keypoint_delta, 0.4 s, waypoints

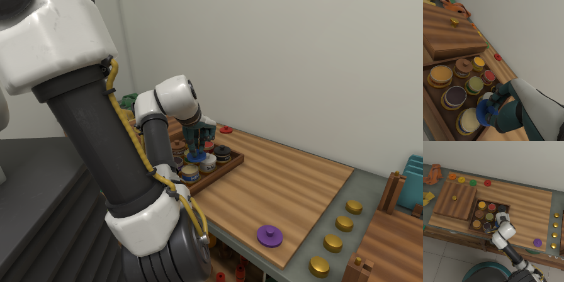R -55 338 607, 0 100 1, 35 -1 94, 10, tips 15 33 124, 24 58 126, 7 57 125, -10 42 56, -22 42 51. Base. Camera 456, -2 45 89, 100 3 0

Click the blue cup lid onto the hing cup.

R480506489504499506497499488t501515496i498491497m499495497r500499501l501499501 B500500500
